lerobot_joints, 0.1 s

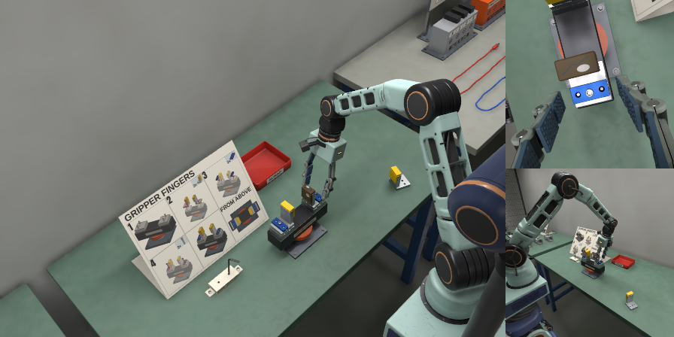R joints 30 39 20 94 3 53 -107, 538 -76 169, -1 26 -96, 100 1 -1, 66. Torso joints 427. Base. Camera -176 749 1426, 53 -43 -73, -68 -73 -6
{"j1.pos": 30.4, "j2.pos": 39.2, "j3.pos": 19.6, "j4.pos": 93.8, "j5.pos": 3.0, "j6.pos": 53.1, "j7.pos": -106.7, "grip.pos": 48, "t1.pos": 427.1, "forward.pos": 0.0, "left.pos": 0.0, "turn_left.pos": 0.0}

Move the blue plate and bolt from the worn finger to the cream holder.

{"j1.pos": 30.4, "j2.pos": 40.5, "j3.pos": 19.4, "j4.pos": 94.4, "j5.pos": 2.7, "j6.pos": 51.3, "j7.pos": -107.0, "grip.pos": 43, "t1.pos": 427.0, "forward.pos": 0.0, "left.pos": 0.0, "turn_left.pos": 0.0}
